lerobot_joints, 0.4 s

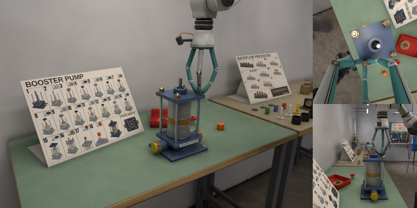R joints 142 -5 -116 102 139 -60 135, 436 165 232, -1 0 -100, 60 -80 -1, 15, tips 0 -14 198, 12 7 198, -12 7 199. Torso joints 317. Camera -149 811 458, 75 -58 -31, -61 -79 1
{"j1.pos": 141.6, "j2.pos": -4.9, "j3.pos": -115.5, "j4.pos": 102.4, "j5.pos": 138.7, "j6.pos": -60.2, "j7.pos": 135.0, "grip.pos": 8, "thumb_x.pos": 0.0, "thumb_y.pos": -14.2, "thumb_z.pos": 198.5, "index_x.pos": 12.1, "index_y.pos": 6.9, "index_z.pos": 198.3, "middle_x.pos": -11.6, "middle_y.pos": 6.7, "middle_z.pos": 199.0, "t1.pos": 317.3}

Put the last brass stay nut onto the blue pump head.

{"j1.pos": 132.6, "j2.pos": -0.2, "j3.pos": -107.5, "j4.pos": 103.6, "j5.pos": 127.3, "j6.pos": -68.0, "j7.pos": 96.0, "grip.pos": 12, "thumb_x.pos": 0.0, "thumb_y.pos": -16.8, "thumb_z.pos": 198.5, "index_x.pos": 14.4, "index_y.pos": 8.3, "index_z.pos": 198.4, "middle_x.pos": -13.6, "middle_y.pos": 8.0, "middle_z.pos": 199.2, "t1.pos": 318.4}
